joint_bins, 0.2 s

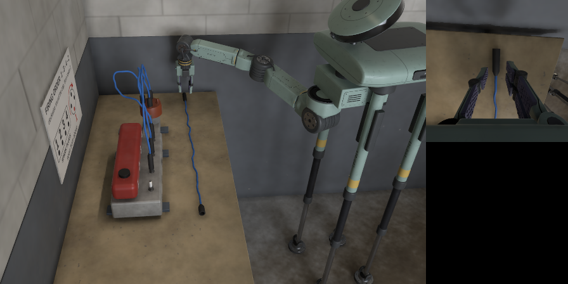R joints 75 100 -88 46 -91 95 67, 643 -570 70, -1 -14 -99, -99 12 -1, 36. Torso joints 581. Base. Camera 1009 1198 1091, -22 -77 -60, -96 27 2

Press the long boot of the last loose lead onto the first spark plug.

127 127 128 127 128 128 130 77 128 128 128 128
